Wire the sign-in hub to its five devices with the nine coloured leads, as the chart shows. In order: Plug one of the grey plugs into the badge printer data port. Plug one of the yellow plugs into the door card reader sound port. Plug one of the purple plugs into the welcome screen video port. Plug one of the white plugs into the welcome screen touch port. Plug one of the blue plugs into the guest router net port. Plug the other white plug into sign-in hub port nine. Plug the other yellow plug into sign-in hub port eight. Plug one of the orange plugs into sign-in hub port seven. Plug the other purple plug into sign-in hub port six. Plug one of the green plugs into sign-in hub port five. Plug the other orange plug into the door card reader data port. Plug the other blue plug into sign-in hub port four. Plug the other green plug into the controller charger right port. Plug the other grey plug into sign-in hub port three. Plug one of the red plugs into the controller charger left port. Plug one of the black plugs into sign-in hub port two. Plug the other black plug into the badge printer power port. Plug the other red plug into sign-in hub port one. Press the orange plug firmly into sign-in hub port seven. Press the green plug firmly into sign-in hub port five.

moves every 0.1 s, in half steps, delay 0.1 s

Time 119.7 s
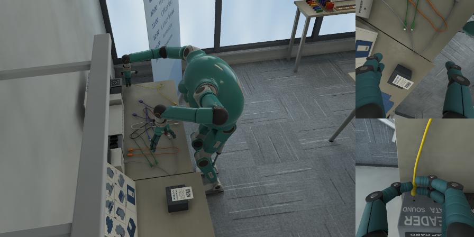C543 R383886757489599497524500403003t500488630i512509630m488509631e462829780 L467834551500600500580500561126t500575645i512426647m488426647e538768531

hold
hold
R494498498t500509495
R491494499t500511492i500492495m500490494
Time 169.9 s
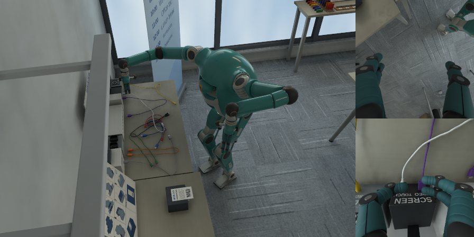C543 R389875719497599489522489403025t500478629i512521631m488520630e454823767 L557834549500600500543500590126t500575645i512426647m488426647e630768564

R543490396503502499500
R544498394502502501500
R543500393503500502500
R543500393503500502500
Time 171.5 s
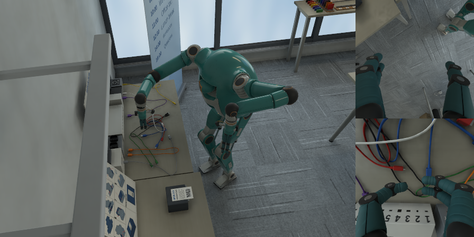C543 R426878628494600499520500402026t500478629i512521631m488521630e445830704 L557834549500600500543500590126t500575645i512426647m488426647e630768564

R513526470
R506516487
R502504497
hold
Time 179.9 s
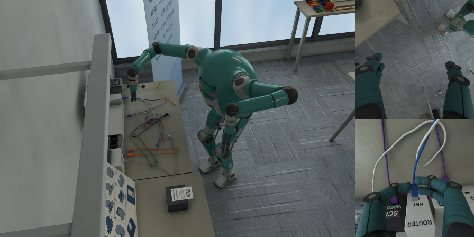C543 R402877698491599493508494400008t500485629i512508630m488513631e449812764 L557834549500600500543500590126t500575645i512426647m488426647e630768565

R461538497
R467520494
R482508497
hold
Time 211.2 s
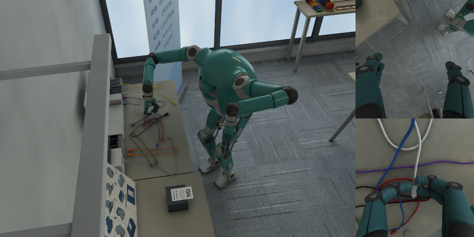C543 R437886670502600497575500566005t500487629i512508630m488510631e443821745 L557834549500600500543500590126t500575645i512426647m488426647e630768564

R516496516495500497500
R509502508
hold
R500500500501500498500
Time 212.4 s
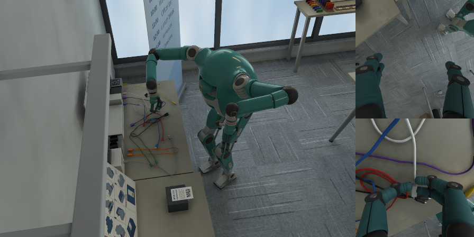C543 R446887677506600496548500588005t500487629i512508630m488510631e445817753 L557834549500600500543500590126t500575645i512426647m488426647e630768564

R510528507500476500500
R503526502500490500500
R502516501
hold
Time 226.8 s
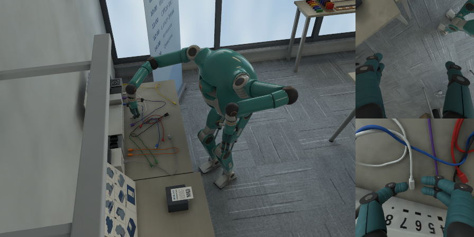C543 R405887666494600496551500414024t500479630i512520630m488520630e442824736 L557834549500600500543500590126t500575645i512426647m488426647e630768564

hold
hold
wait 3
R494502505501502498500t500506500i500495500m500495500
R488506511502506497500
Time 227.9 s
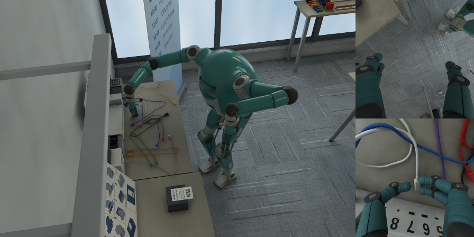C543 R402888669496600498547500412012t500485630i512514631m488515631e442824736 L557834549500600500543500590126t500575645i512426647m488426647e630768564

Rt500503500i500495500m500495500
R499500502t500504500i500495500m500495500
Rt500504500i500495500m500495500
Rt500504500i500496500m500495500
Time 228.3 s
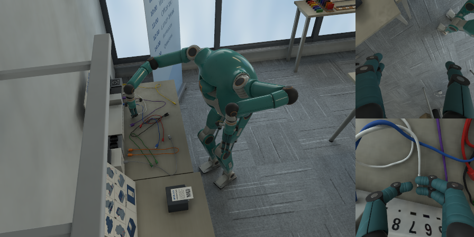C543 R402888669496600498546500411003t500488630i512508631m488509631e442824736 L557834549500600500543500590126t500575645i512426647m488426647e630768564

Rt500505500m500497500
Rt500501499
Rt500502498i500497499m500498499
Rt500502498m500497499
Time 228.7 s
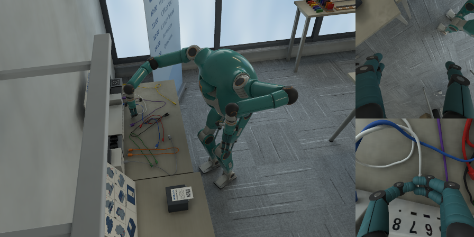C543 R402889669496600498546500411000t500493629i512504631m488504631e442824736 L557834549500600500543500590126t500575645i512426647m488426647e630768564

Rm500498499
Rt500501499i500499499
hold
R501504498
R501506496
R502508497
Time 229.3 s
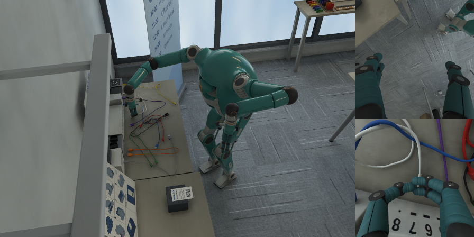C543 R402889669496600498546500411000t500493629i512503630m488503630e442825736 L557834549500600500543500590126t500575645i512426647m488426647e630768564

R501506498
R501504498
R502502497t500501500
R502500494
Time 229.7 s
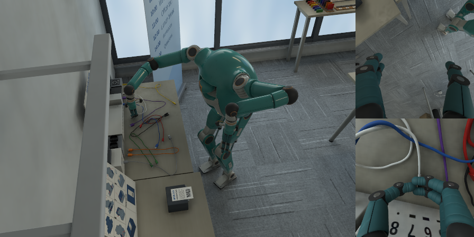C543 R402890669496600498546500411000t500493629i512503630m488503630e442825735 L557834549500600500543500590126t500575645i512426647m488426647e630768564

R503500492
R503500492
R505500493
R505500493
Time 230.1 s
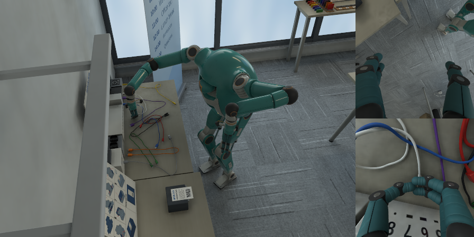C543 R403890667496600498546500411000t500493629i512503630m488503630e442826734 L557834549500600500543500590126t500575645i512426647m488426647e630768564

R505502493
R502502494
R502502494
R503504492
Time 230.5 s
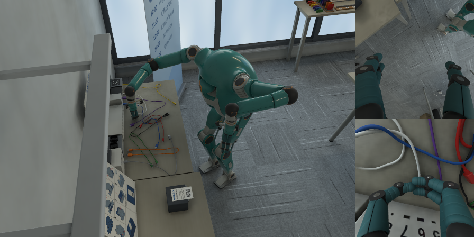C543 R404890666496600498546500411000t500493629i512503630m488503630e442826734 L557834549500600500543500590126t500575645i512426647m488426647e630768564

R505506493
hold
hold
R501504498501500498500
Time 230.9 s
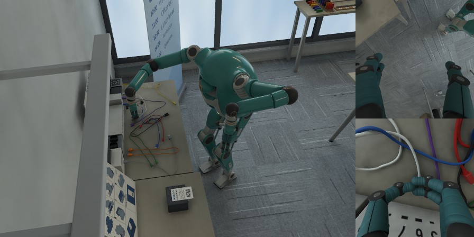C543 R404891665496600498546500411000t500493629i512502629m488502629e442826733 L557834549500600500543500590126t500575645i512426647m488426647e630768564

hold
hold
hold
R501484498499500502500
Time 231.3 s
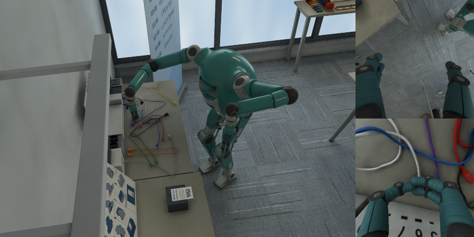C543 R404891665496600498546500411000t500493629i512502629m488502629e442826732 L557834549500600500543500590126t500575645i512426647m488426647e630768564

R501462498m500501501e493476510
R502452497498500503500t500498500i500504501m500504501
R503460495t500491501i500511501m500511501
R502476497t500486502i500516501m500515501
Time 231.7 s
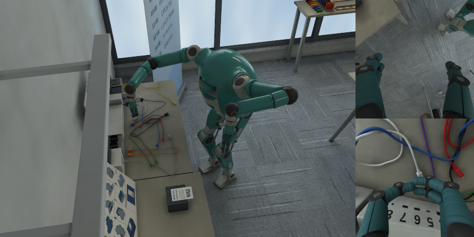C543 R405883664494600497546500411000t500492629i512505630m488505630e441823734 L557834549500600500543500590126t500575645i512426647m488426647e630768564

Rt500488501m500513500
Ri500508500
Rt500498499
hold
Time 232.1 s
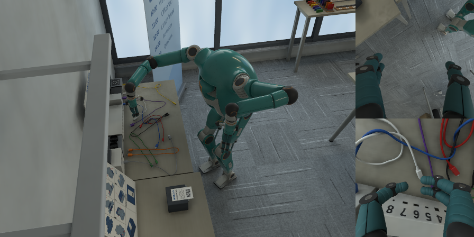C543 R405881664494600497546500411023t500479630i512519631m488519631e440821734 L557834549500600500543500590126t500575645i512426647m488426647e630768564

hold
hold
hold
R507516497500484500500
R514534497500466500500
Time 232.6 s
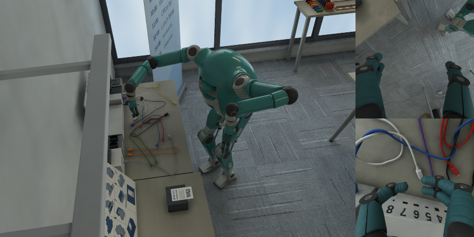C543 R405881664494600497547500412024t500479630i512520631m488520631e440821734 L557834549500600500543500590126t500575645i512426647m488426647e630768564

R516542499500460500500
R511540498500462500500
R507540500500476500500
R503536499
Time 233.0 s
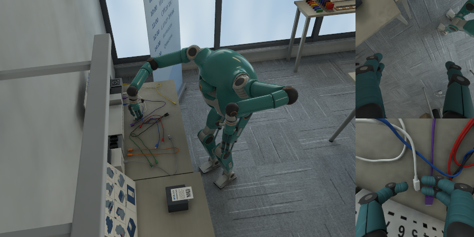C543 R408890663495600496570500428024t500479630i512520631m488520631e441825734 L557834549500600500543500590126t500575645i512426647m488426647e630768564

R500522500
hold
R502506501500500500500
Rm500501500
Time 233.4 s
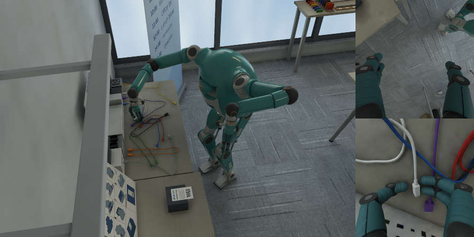C543 R408893663495600495571500429023t500479629i512519630m488519630e442827734 L557834549500600500543500590126t500575645i512426647m488426647e630768564

hold
Ri500502502
Rm500501501
R502502501500498500500
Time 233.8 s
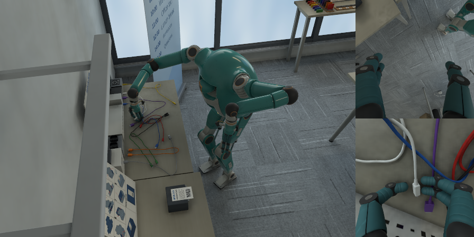C543 R408893663495600495571500429023t500479629i512519629m488520630e442827734 L557834549500600500543500590126t500575645i512426647m488426647e630768564

R503502502t500499501i500502503
Ri500503503
hold
Rt500505500i500497502m500496500
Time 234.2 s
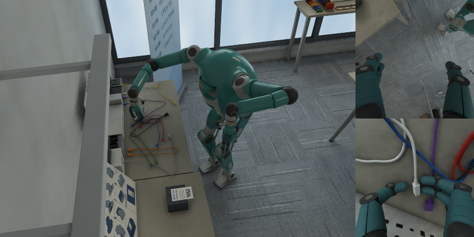C543 R408893663495600495572500430024t500479630i512519630m488520631e442827735 L557834549500600500543500590126t500575645i512426647m488426647e630768564

Ri500496501m500495500
Ri500495500m500495499
Rt500503500i500495500m500495500
Rt500503500i500495500m500495500
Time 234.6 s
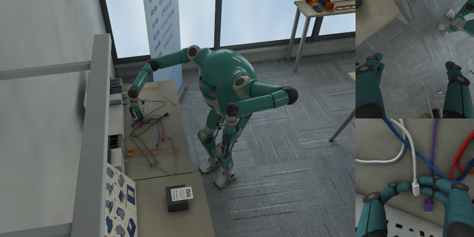C543 R408893663495600495572500430015t500483630i512515630m488516631e442827735 L557834549500600500543500590126t500575645i512426647m488426647e630768564

Rt500503500i500496501m500495500
Rt500503500i500496501m500495500
Rt500501500i500496501m500495500
Rt500500499i500500501m500499499
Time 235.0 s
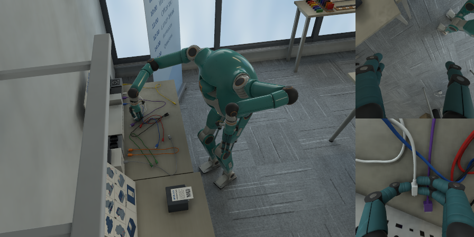C543 R408893663495600495572500430008t500486630i512510631m488511631e442827735 L557834549500600500543500590126t500575645i512426647m488426647e630768564

Rt500503498i500498499m500497498
Rt500507497i500496498m500495497
Rt500508496i500494497m500494497
Rm500494497
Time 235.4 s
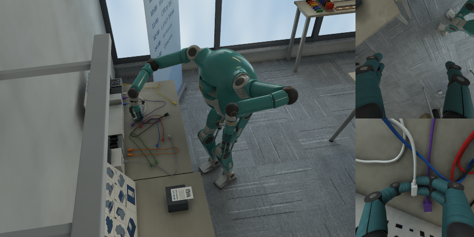C543 R408893663495600495572500430006t500487629i512509630m488510630e442827735 L557834549500600500543500590126t500575645i512426647m488426647e630768564

hold
hold
R499490502
R499474504
R498456506t500506497i500495498
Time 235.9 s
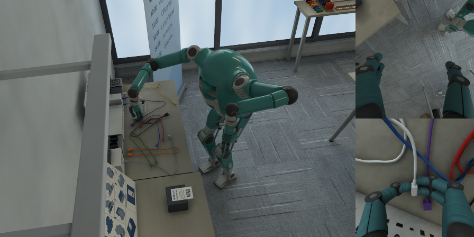C543 R408892663495600495572500430005t500487629i512509630m488510630e442826735 L557834549500600500543500590126t500575645i512426647m488426647e630768564

R499448509t500505497i500496498m500495498
R498454510
R499470512
R499486509
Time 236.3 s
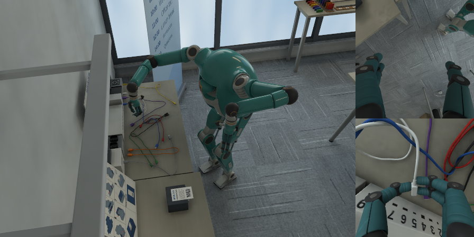C543 R408882665495600495572500430005t500487629i512509630m488510631e441822737 L557833549500600500543500590126t500575645i512426647m488426647e630768564

hold
R500500500
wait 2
L481506504505494503500t500492500i500509500m500509500
R500500500 L462512505509486508500t500488500i500512500m500512500
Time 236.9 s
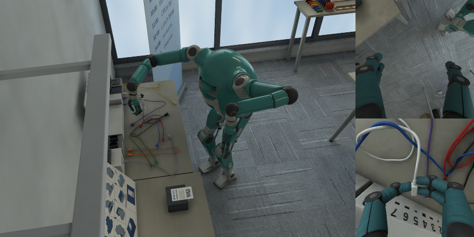C543 R408881666495600495572500430005t500487629i512509630m488510631e441821738 L557834549500600500543500590126t500575645i512426647m488426647e630768564

L449518506512480511500t500489500i500511500m500511500
L444518510513478509500t500491500i500511500m500511500
L439520514516476509500t500493500i500511500m500511500
L435520516519476511500t500494500i500511500m500511500
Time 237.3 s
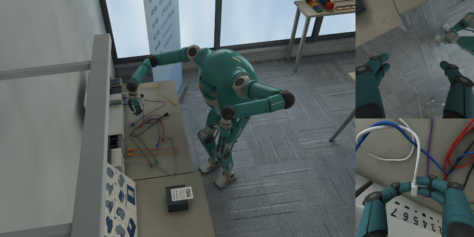C543 R408881666495600495571500430005t500487629i512509630m488510631e441821738 L546837551493599508530495595105t500562646i512440647m488440647e624771559

L429522519522472510500t500494500i500511500m500511500
L425522524523470509500t500494500i500511500m500511500
L422524528524468507500t500493500i500511500m500511500
L418524531528466505500t500492500i500511500m500511500
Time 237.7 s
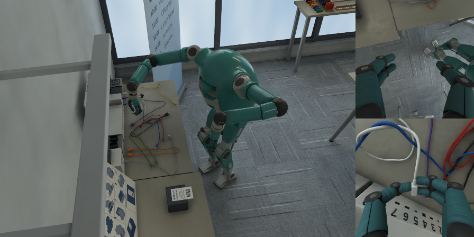C543 R408881666495600495571500430005t500487629i512509630m488510631e441821738 L531841556484596521511480597083t500554646i512454647m488454647e614778552

L416524534529466503500t500491500i500512500m500512500
L414524540533464501500t500491500i500512500m500512500
L413524544534464500500t500491500i500512500m500512500e440536481
L411524548537462496500t500490500i500512500m500512500e435536484
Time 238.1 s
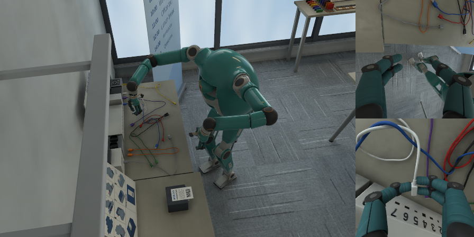C543 R408881666495600495571500430005t500487629i512509630m488510631e441821738 L512846564475589537486459590059t500544646i512468647m488468647e601787546

L410522552539462493500t500489500i500506500m500506500
L411524558540462491500t500488499i500505499m500505499
L413524562541462487500t500487499
L413522566545460485500t500498499i500504499m500504499
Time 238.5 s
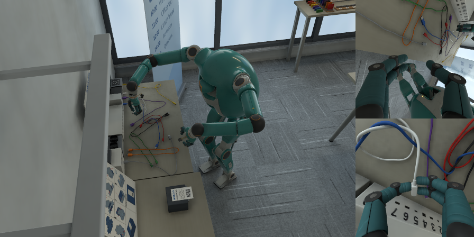C543 R408881666495600495571500430005t500487629i512509630m488510631e441821738 L493851577467578553460437567036t500531646i512478647m488478647e586796543

L415522570547460481500t500496499i500506499m500506499
L418522572546462479500t500499500i500499500m500499500e432542511
L420520573546464476500t500494499i500501500m500501500e431540515
R500498500 L422520577548464473500t500498501i500498501m500498501e432546521
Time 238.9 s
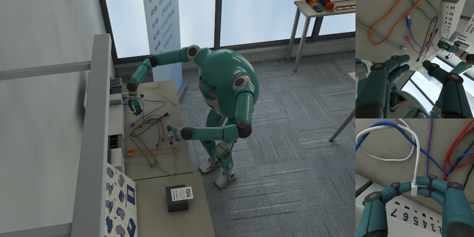C543 R408881666495600495572500430005t500487629i512509630m488510631e441821738 L474856592460563567435429528026t500525645i512482646m488482646e570807545

R501486503494502505500 L426520578549466471500t500499500i500501500m500501500e437548527
R498474506488504511500 L431518579551468469500t500495499i500504499m500504499e439548531
R497474508484504516500 L435518579551470469500t500499500i500499500m500499500e443548533
R498476506483506517500 L439520582550470467500e447550538
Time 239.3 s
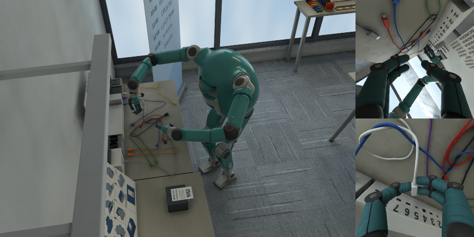C543 R408878667491599491570500429005t500487629i512509630m488510631e442819742 L458859610455546577418445485022t500521645i512482646m488482646e556817551

R499476504483506517500 L442516579550472464500e450548541
R499478504486506517500 L446514577550474464500e453544543
R499482504486506517500 L452518576551476462500
R499478504483506517500 L455514576550478464500
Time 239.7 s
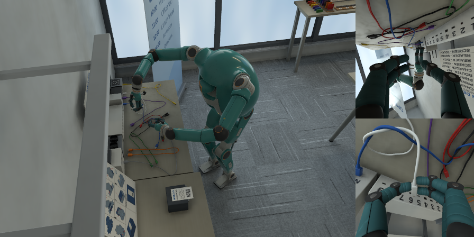C543 R407873668477595480567500426005t500487629i512509630m488510631e444817751 L445863628449529581414481452024t500521645i512480646m488480646e544828560

R500478507483506517500 L459514574548480463500
R498476506485506519500 L463512571545482463500
R499474504486504517500 L468512568544482465500
R501476503489504512500 L470514564541484465500
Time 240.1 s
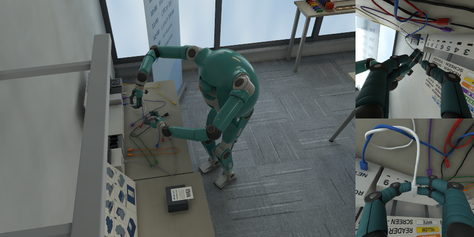C543 R407868669463588470564500423005t500487629i512509630m488510631e447814759 L435865644443516581423526441024t500521645i512480646m488480646e536837571

R499484502494502508500 L474512562540486467500
L479512558537488467500
L482512553536490469500
L483508549534490472500
